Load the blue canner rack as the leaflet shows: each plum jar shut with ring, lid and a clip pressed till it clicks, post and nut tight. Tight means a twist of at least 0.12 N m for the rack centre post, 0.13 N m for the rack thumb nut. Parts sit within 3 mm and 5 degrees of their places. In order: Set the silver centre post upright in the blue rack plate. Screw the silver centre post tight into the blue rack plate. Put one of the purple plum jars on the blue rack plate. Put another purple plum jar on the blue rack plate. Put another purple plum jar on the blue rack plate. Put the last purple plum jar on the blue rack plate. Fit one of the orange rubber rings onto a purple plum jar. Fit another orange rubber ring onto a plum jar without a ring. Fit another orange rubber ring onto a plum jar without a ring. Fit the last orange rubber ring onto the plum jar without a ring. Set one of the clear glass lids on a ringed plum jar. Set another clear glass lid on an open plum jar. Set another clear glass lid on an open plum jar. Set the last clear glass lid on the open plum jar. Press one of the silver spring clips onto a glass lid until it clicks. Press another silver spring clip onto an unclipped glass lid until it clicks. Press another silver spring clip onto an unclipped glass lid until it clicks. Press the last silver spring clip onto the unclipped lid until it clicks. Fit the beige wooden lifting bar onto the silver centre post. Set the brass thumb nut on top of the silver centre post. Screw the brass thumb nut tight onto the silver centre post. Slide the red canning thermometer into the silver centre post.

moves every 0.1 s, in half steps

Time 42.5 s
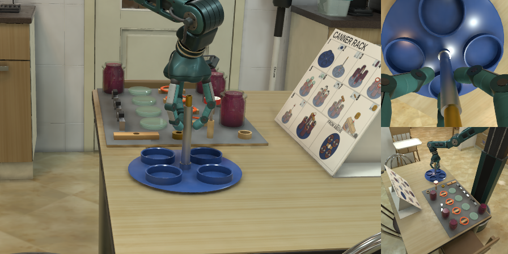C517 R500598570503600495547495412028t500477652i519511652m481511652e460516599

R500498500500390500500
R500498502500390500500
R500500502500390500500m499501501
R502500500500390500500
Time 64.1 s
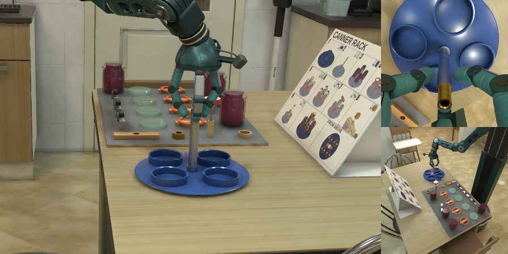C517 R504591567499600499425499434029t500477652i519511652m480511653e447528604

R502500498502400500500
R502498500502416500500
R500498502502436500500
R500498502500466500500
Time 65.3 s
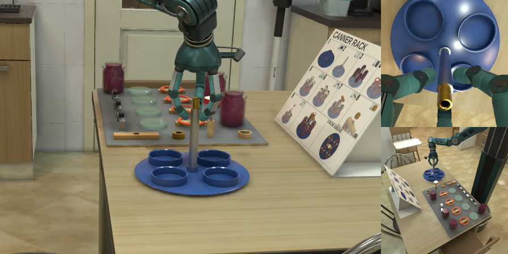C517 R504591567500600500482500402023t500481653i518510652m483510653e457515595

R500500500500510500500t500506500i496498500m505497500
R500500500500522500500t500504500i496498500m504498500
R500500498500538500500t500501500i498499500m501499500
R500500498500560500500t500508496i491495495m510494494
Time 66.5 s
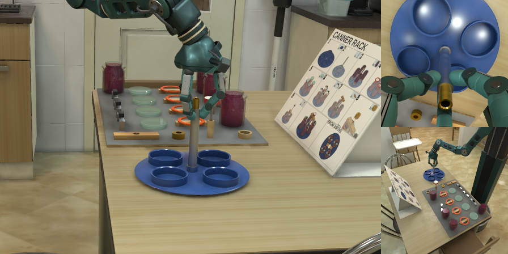C517 R505591567500600500400500501012t500486651i514508651m489507651e441534613

R500498498498542500500i480488487
R498500498500538500500m519488487
R498500498500534500500
R498500500500530500500i480488487m522487486
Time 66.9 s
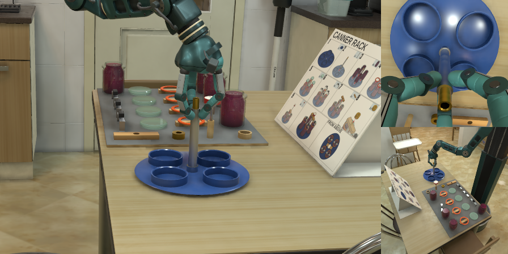C517 R505591567500600501404500527012t500487651i512507651m486508652e440536616

R498500502500528500500
R499500504500526500500
R498500502498522500500t500516492i482489488m523487485
R500500502498514500500
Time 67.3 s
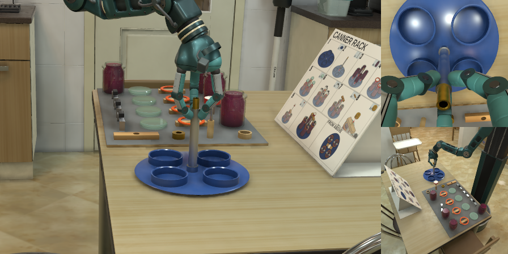C517 R504591567500600500410500543012t500485652i512507651m488507652e439537618

hold
Ri483490489m520488487
hold
Rt500513494i488493493m515491491
Rt500504498i496497498m505497497
Rt500499500i501500500m499500500
R502500500500502500500t500499500
Rt500498500i501501500m499501500
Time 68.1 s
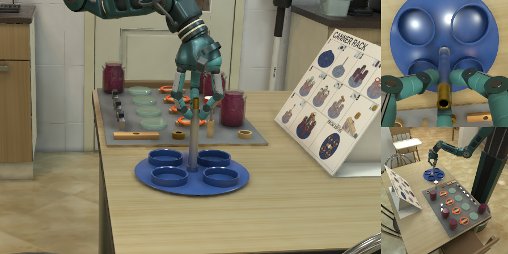C517 R505590567500600500410500545016t500483653i514508652m486508652e439537618

R500502500500502500500t500498500i501501500m499501500
R500502500500500500500t500494500i505503500m495503500
R500500500500484500500i506504500m494504500
R500500500500464500500m495503500
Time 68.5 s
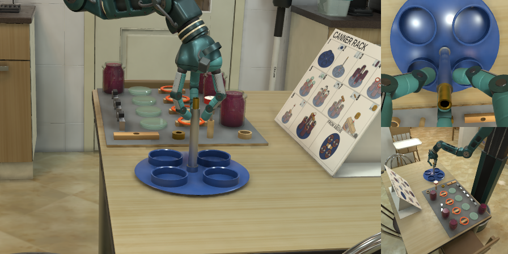C517 R505591567500600500407500537027t500478653i519511652m481511652e439537618

R498500498500442502500i502501501
R500500498500424502500
R500500500502408500500i500500501
R500500500502398498500
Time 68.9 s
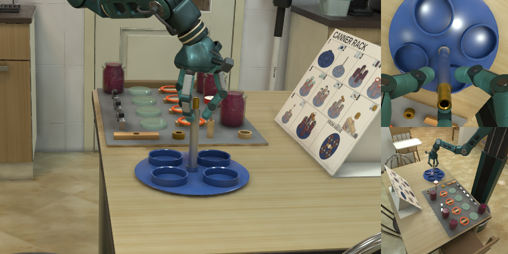C517 R504591567499600500402499479030t500477652i520512653m480512652e441534612

R500498498502396498500
R502498498500396500500
R502498500500394500500
R502500500502398500500
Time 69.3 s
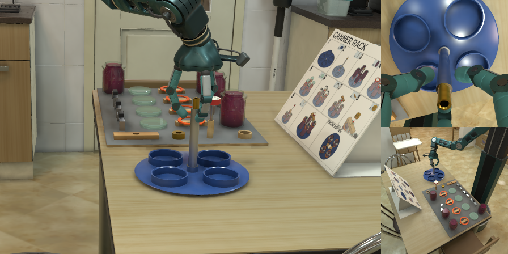C517 R504591567500600500446500416030t500477652i520512653m480512652e449525602

R500500500502414500500
R500498500500436500500
R500498500500464500500
hold
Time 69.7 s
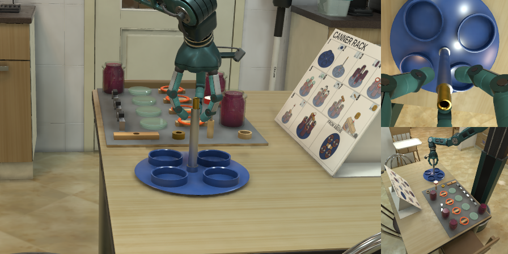C517 R505591567500600500483500402030t500477652i520512653m480512652e457515595

hold
hold
Rt500503500i497498500m502499500
R500500500500502500500t500505500i495497500m504498500
R500500500500504500500t500505500
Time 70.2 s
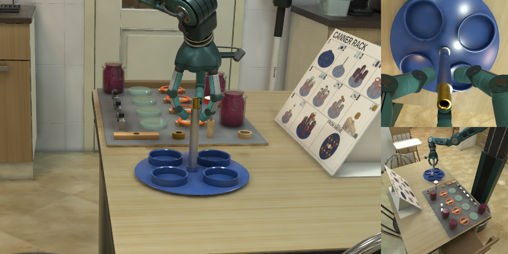C517 R505590567500600500482500402026t500480653i518510653m481511652e457515595

R500500500500510502500t500505500i495497500m504498500
R500500500500522500500t500505500i496498500m504497500
R500500500500538500500m504498500
R498500500500560500500t500504498i494497497m504497498
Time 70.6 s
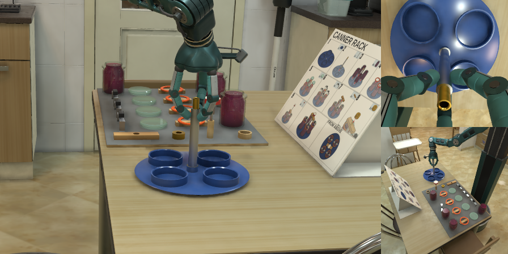C517 R505591567500600501466500406016t500484653i514508653m485508653e455518597

R498500500498578500500t500510495i486492492m512493493
R498500500498592500500t500514492i482489488m516491489
R500500500500600500500t500511494i486492491m512493493
R500500500500596500500t500512494i484491490
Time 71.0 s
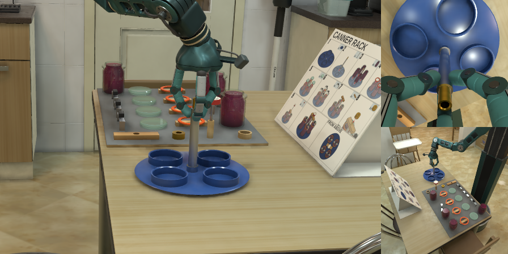C517 R505591567499600500416500446013t500486652i512507652m487508651e446529606

R498500502500586500500t500514493i482490489m516491491
R498498502498572498500t500518490i478487485m521488486
R500500502498558498500
R500500500498548500500m520489487
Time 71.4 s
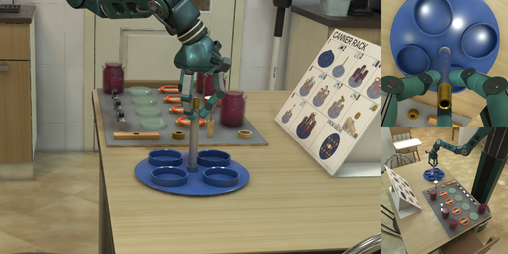C517 R505591567500600500400500497012t500486652i513507652m488507651e440535613

R500500498500540500500m518489488
R498500498500536500500
R498500500500534500500m520488487
R499500504500530500500m522487486
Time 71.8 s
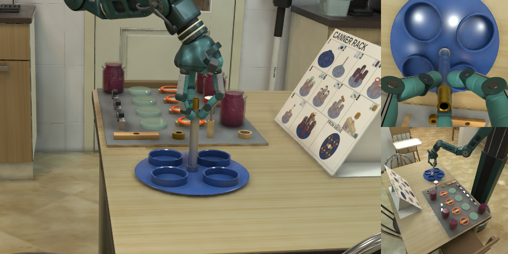C517 R505591566500600500403500525011t500487651i511506651m486508651e439536616

R499500504500528502500
R499500504500526502500
R499500504500522500500
R501500504500514500500
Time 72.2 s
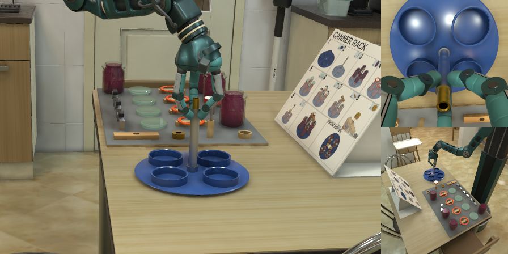C517 R504591567500600500409500542012t500486651i511506651m486508651e439537618

hold
hold
hold
Rt500510496i489494494m511493494
R502500502500502500500t500501500i499500500m501500500
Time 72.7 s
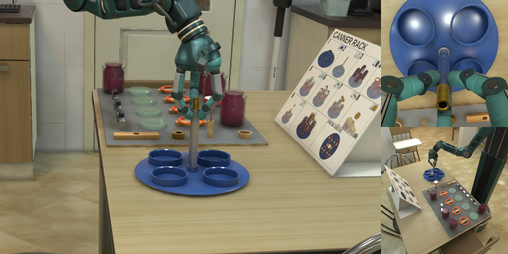C517 R504590567500600500410500544013t500485652i511507651m487508651e439537618

Rt500499500i501500500m499500500
Rt500499500i501501500m499501500
R502502502500502502500t500498499i501501499m498501499
R500502502500500502500t500497499i501501499
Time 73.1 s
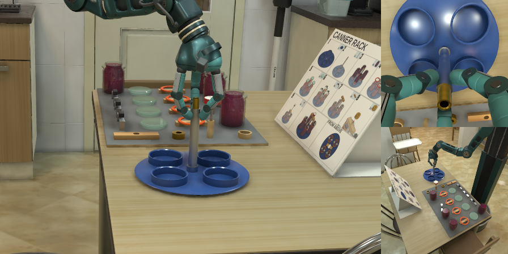C517 R505591567500600500411500545018t500483652i514508652m485509651e439537618

R500500500500484500500t500495500i506503500m495503500
R500500500500464500500i507504500m496502501
R500500498500442500500t500497501
R498500500500422500500i502501501
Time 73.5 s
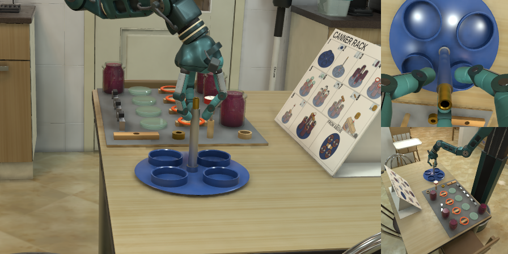C517 R504591567499600500401499514029t500478652i521512652m481511652e440536616

R498500498502408500500m499501501
R502498498502400500500t500499500
R502498498500396498500
R500500498500394498500
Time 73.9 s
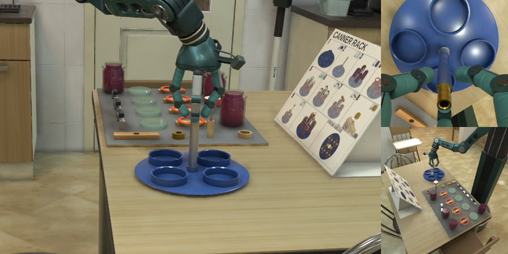C517 R504591567500600500418500443030t500477652i520512653m480512653e444530607

R500500500502394500500
R502498500502398500500
R502498500502414500500
R500500500500436500500
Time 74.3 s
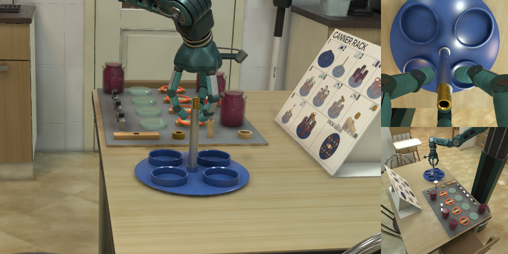C517 R505591567500600501473501404030t500477652i520512653m480512653e454518597

R500498502500464500500
hold
hold
hold
Rt500503500i497498500m503498500
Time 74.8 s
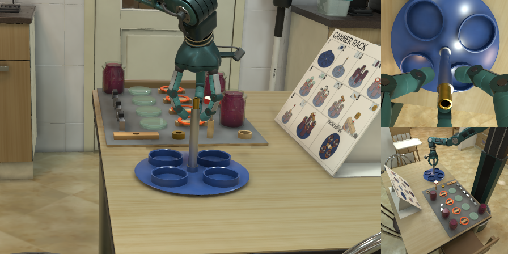C517 R505590567500600501483501402030t500477652i520512653m480512653e457515595

R500502498500502500500t500505500i495497500m505497500
R500502498500506500500t500505500
R500500500500510500500t500505500i495497500m505497500
R498500502500522500500t500505500i496498500m504498500
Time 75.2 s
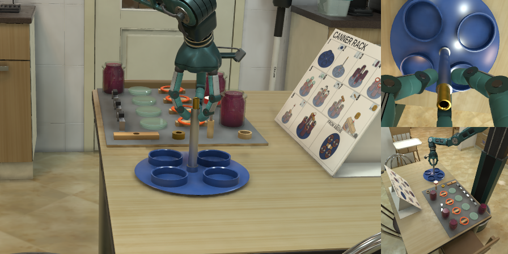C517 R505591567500600501479501402019t500482652i515509653m485509653e457516595

R500500500500538500500t500507497i490495495m509495495
R500500500498558500500t500512493i483490489m517490489
R500500500498578500500i483490489
R500498500500594500500t500511494i486492492m513492492
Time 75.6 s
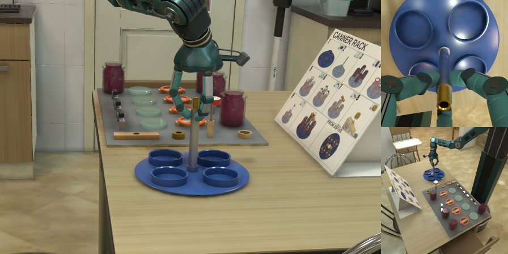C517 R504591567499600500441500419013t500485651i513507652m488507651e450524601

R500498500500600500500t500514493i483490490m517490490
R500498500500596500500t500518491i478487485m521487486
R498498502500586500500t500520489i476486483m525485482
R500498502498570498500t500521488i476486482m525485481
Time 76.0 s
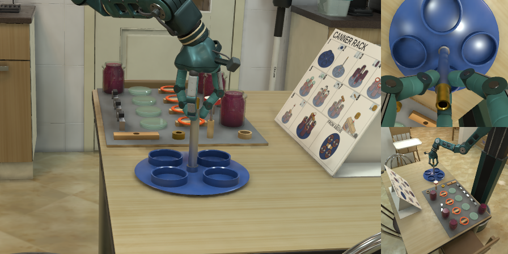C517 R504591567499600501403499475012t500484652i511507651m489507651e442533610

R502500502498558498500t500521488i477486483m523486483
R504500499498550500500i478487484m522487484
R502500498498542500500t500519489i476486483m521487485
R500500498500536500500
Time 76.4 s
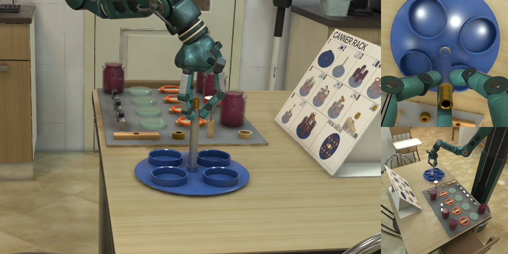C517 R505591567500600500401500512012t500486651i513508652m488507651e440535615

R498500498500534500500
R498500500500532500500i476485483m525485483
R498500502500528500500t500518490i476486483m526484481
R499500504500526500500
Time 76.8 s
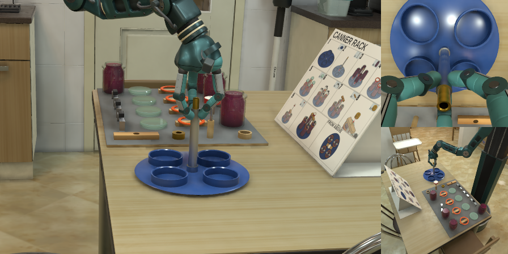C517 R504591567500600501406500534012t500486651i512507651m487508652e439536617

R500500502500522500500
R502500502500514500500
R502500500i477487484m524485483
hold
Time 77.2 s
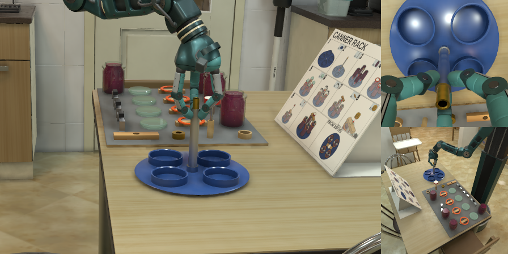C517 R504591567500600501410500544011t500485652i511507651m488507651e439537618

Ri478487485m523486484
Rt500515492i483490489m518489488
Rt500505498i494496497m506496497
Rt500499500i501500500m499500500
Rt500499500
Rt500498500i501501500m499501500
Rt500498500i501501500m499501500
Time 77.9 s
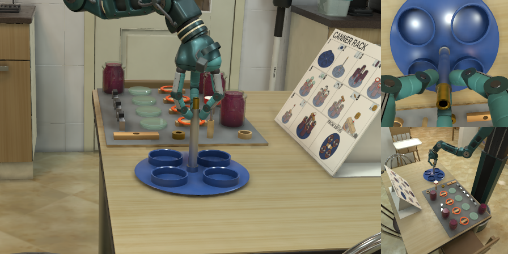C517 R504590567500600501410500544016t500483652i514508652m486508652e439537618

Rt500495500i505503500m496503500
Ri506504500m494503500
hold
Rt500498500
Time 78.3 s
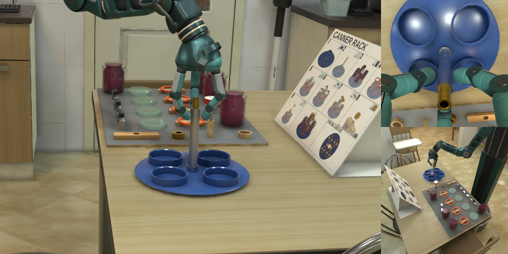C517 R505591567500600501410500544027t500478652i519511652m481511652e439537618

Ri501501501
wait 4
R498500502
hold
hold
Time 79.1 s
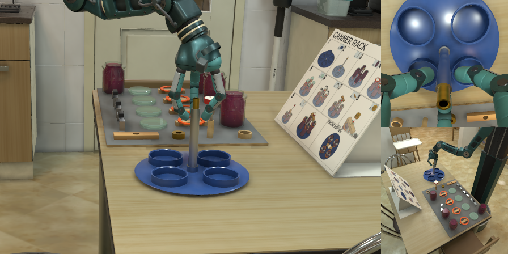C517 R504591567500600501410500544030t500477652i520512653m480512652e439537618

hold
R500500500500486500500t500504501i497498500m504498501
R500500500500468500500t500506498i491495496m508495497
R500500500500452500500t500501500i498499500m501499500
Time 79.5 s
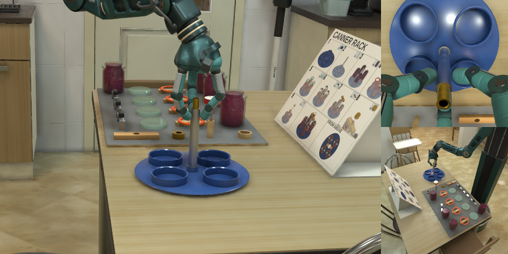C517 R504591567500600500405500530020t500481652i515509651m484509651e439536617

R500500500500440500500t500503499i496498498m504497498
R500498498500442500500t500509497i489494495m511494495
R500498500500452500500t500515494i483490491m517490491
R500500500500472500500t500511495i487492493m513493493
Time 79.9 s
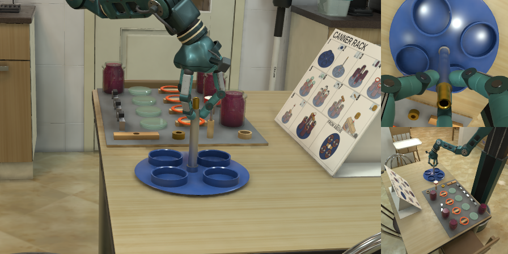C517 R504591567500600500400500491013t500484651i513507650m488507650e440534613

Rt500508497i490494495m508495496
Rt500505498i494497497m505497498
Rt500503499i497498499m502499499
Rt500504498i495497498m504498498
Rt500513494i485491491m514492492
Rt500522487i474485480m525485481
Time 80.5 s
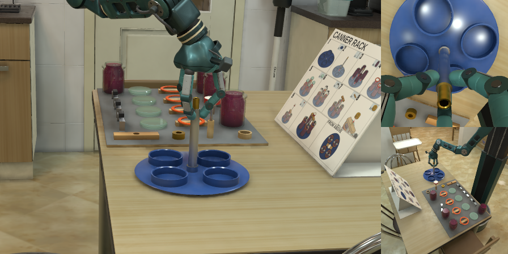C517 R504591567500600500400500490013t500484651i513507651m488507650e441534613

R500500500500502500500t500524485i471483477m528484478
Ri471483477
R500498500500504500500
R500498498500506500500
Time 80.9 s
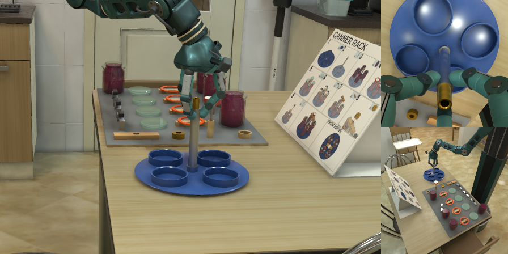C517 R504591567500600500400500493011t500485650i513507650m489506649e441534613

R500498498500510500500
R500498500500516500500
R500498500500522500500
R500498498500526500500
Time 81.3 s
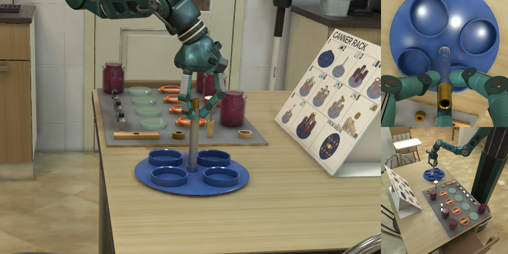C517 R505591567499600500400499505012t500485650i513507650m489506650e440535614

R498498498500530500500
R498498500500530500500
R498498500500530500500
R498498502500528500500
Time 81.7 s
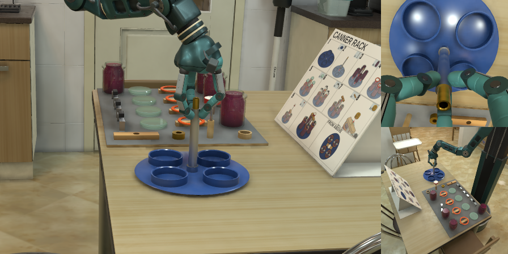C517 R504591567500600501404499526011t500485650i512507650m488507650e439536616

R498498502500526500500m529484477
R500498502500526500500
R500500502498522500500
R502498500498516500500i474485479m528485478
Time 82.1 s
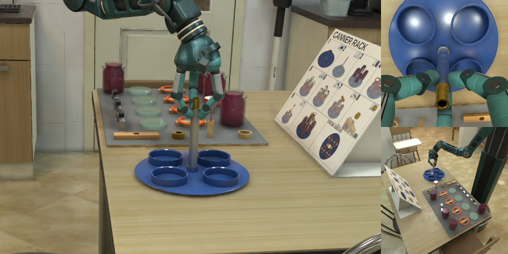C517 R504591567500600500409500542011t500484651i511506650m489506650e439537618

hold
R502500500500504500500
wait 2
Rt500519489i480488485m521488485
R502500500500502500500t500507497i493496496m508496496
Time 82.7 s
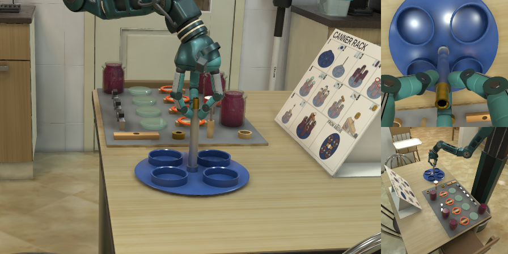C517 R504591567500600500410500544011t500484651i511506650m489506650e439537618

R502500500500504500500t500499500i501500500m499500500
R502496500t500499500
R502482498t500498500i501501500m499501500
R502464500i501501499m499501499
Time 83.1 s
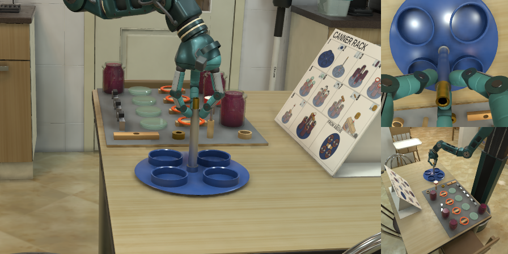C517 R504589567500600500411500545016t500481651i513508651m487507650e439537619

R503444504t500494500i506503500m494503500
R504434511500498500500t500488501i513508501m487508501
R507446529500492502500t500483501i517510502m482510502
R515470550500486502500t500481501i519511502m481511502
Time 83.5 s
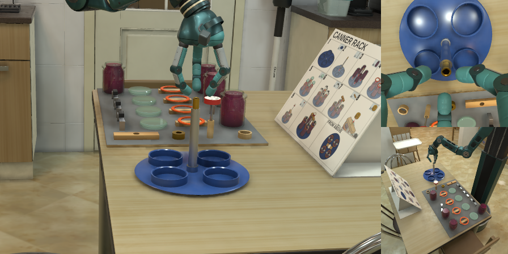C517 R505577570500600500410500543040t500470652i524514651m476514651e440536619

R524496577502478502500t500480500i518510501m482510501
R530512598502472500500t500481500i517510500m483510500
R536522615500470500500t500481500i517510500m483510500
R537526625500468500500t500488500
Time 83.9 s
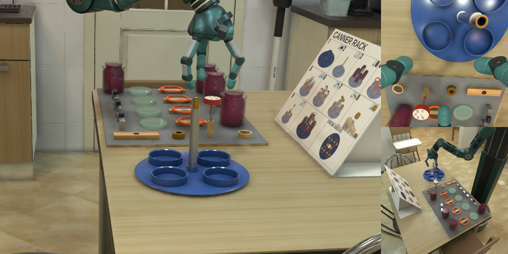C517 R512578590500600500403500525088t500446652i545526652m455526652e440538626

R538526627502466500500t500494500
R540526627502464500500m497502500
R540526627502464500500
R540526627502466500500
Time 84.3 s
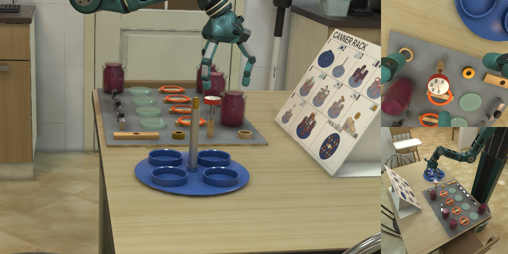C517 R520584618499600500400499499103t500440652i552530652m448530652e440539634

R539524625502466498500
R537524621502466498500
R532522608502470500500
R529518588502476500500
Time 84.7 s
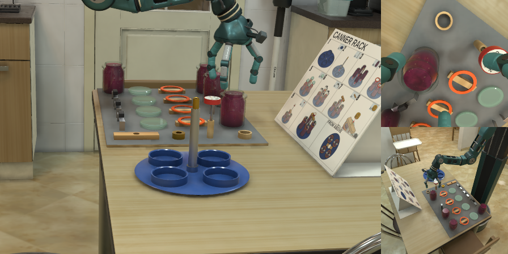C517 R528589643499600500403499475103t500440652i552530652m448530652e445538641

R521514561502484498500
R513510538502490498500
R506506519
R501502506500498500500
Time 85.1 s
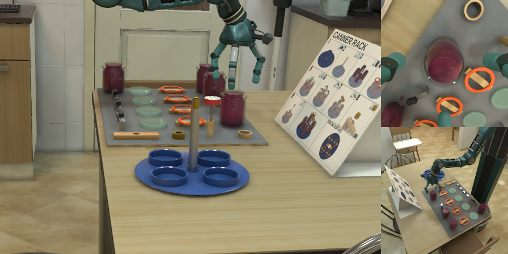C517 R531592653500600500406500467103t500440652i552530652m448530652e448536644

R500500500
hold
R500504500t500504500i497499500m502499500
R502528500t500510500i493496500m507496500
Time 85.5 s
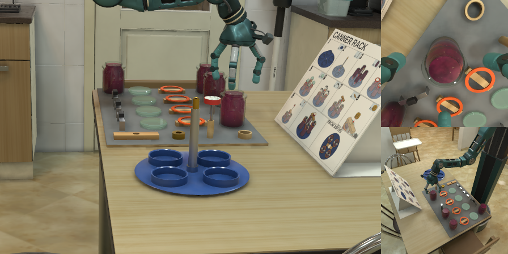C517 R531592653500600500406500466103t500440653i551530652m448530652e449536644

R502552498t500513500i489494500m510494500
R502554498t500509500i489494500m510494500
R500542500502500498500t500507500i490494500m510494500
R500528500t500509500i490494500m510494500
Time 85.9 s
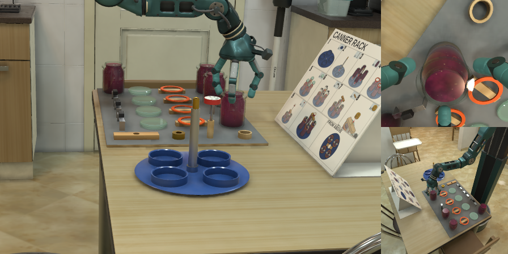C517 R531602653500600500406500466077t500453653i540523652m459523652e450536644

R498516500i494497500m506496500
R498506500500500500500t500508499i490494498m510494498
Rt500517495i478487492m522487492
R500502500t500526490i466481484m533481484
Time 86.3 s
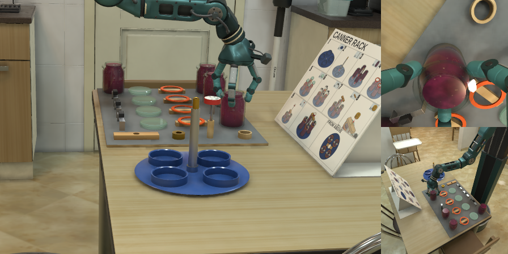C517 R531604653500600500406500466062t500461652i534519652m466520652e450536644

Rt500528489i464479482m535480482
Ri465480482
Rm534480483
R500500500
R500490500
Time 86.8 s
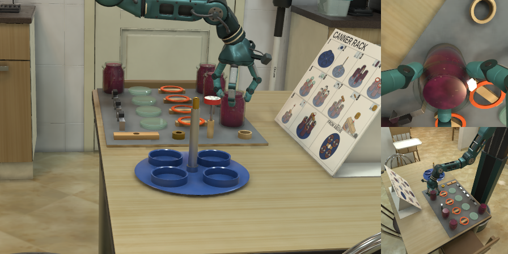C517 R531604653500600500406500466059t500463651i533519652m467519651e450536644

R500476500
R504454497
R504440489500502500500
R511442473500506500500
